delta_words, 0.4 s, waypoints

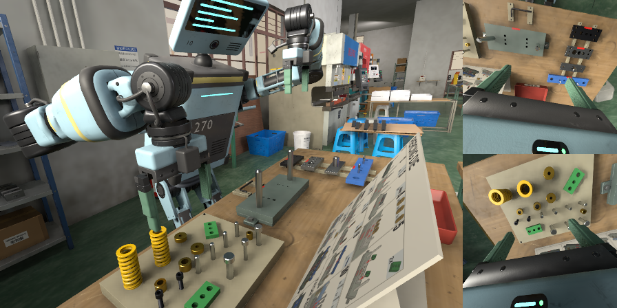R -99 203 375, 2 100 3, 62 -4 78, 110. L 217 23 801, 0 100 0, 66 -1 75, 110. Base. Camera 377, -2 28 96, 100 6 0

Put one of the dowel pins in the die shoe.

R right 14 up 1 away 2 tipnear 2 ccw 2 tipleft 1 L right 0 B500500500
